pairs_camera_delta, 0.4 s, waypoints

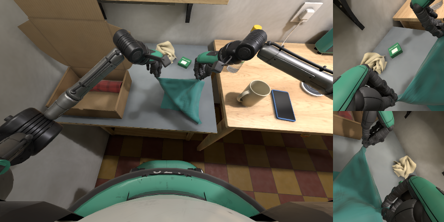R 143 -145 538, 0 46 89, -66 -67 35, 0, tips 16 43 121, 20 55 126, 5 40 122, -13 47 121, -28 49 109. L -42 -160 547, 0 46 89, -43 80 -41, 0, tips 13 -43 125, 23 -47 125, 5 -51 126, -13 -47 122, -28 -49 110. Base. Head 0 55. Camera 542, 0 -45 -89

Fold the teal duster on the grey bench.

R: position x=-4 y=-12 z=+35 rotation rx=+0.3 ry=-1.8 rz=-3.4 grip=+1 thumb thumb_x=+2 thumb_y=+18 thumb_z=-9 index index_x=-1 index_y=-15 index_z=-7 middle middle_x=+0 middle_y=-1 middle_z=-1 ring ring_x=+0 ring_y=+0 ring_z=+0 little little_x=+0 little_y=+0 little_z=+0 | L: position x=-4 y=-13 z=+34 rotation rx=+0.3 ry=+0.0 rz=+0.0 thumb thumb_x=+5 thumb_y=-30 thumb_z=-14 index index_x=-4 index_y=+14 index_z=-7 middle middle_x=+0 middle_y=+9 middle_z=-5 ring ring_x=+0 ring_y=-1 ring_z=+0 little little_x=+0 little_y=+0 little_z=+0
